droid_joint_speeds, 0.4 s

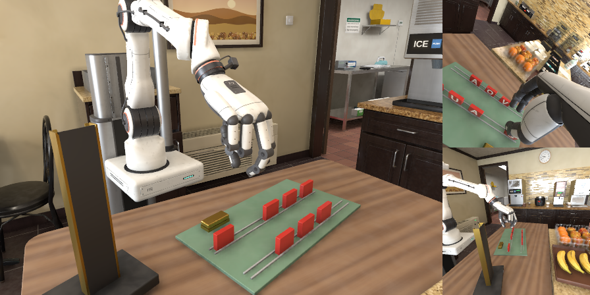R joints 8 2 105 3 44 -34, 642 -25 177, 0 0 -100, 99 11 0, 33, tips 21 39 177, 34 93 178, 9 93 178, -14 57 94, -31 56 84. Torso joints 430. Camera 1095 -450 421, -74 59 -32, 62 78 -2

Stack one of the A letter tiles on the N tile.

[-0.38, 0.14, 0.25, -0.24, -0.51, 0.77, 0.76, 0.000, 0.000, 0.000, 0.000, 0.000, 0.000, 0.000, 0.000, 0.000, 0.000, 0.000, 0.000, 0.000, 0.000, 0.000, 0.000]
